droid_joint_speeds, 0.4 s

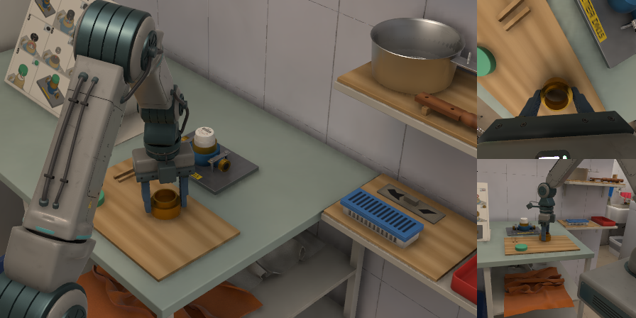R joints -3 34 14 108 -13 40 -20, 535 120 833, 0 -1 -100, 71 -71 0, 59. Torso joints 457. Base. Camera -466 -603 1786, 72 40 -57, 50 -87 2

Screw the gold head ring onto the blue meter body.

[0.05, -0.17, 0.06, -0.22, 0.09, 0.38, -0.08, 0.55, 0.000, 0.000, 0.000, 0.000]
